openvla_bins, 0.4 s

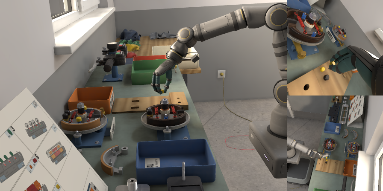R 70 -19 1183, 0 95 31, -91 13 -39, 7, tips 13 30 104, 20 49 105, 5 50 106. Base. Camera 463, -5 -94 -34

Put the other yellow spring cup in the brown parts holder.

129 144 175 127 125 127 0 127 127 128 128 128 128 128 128 128 128 128 128
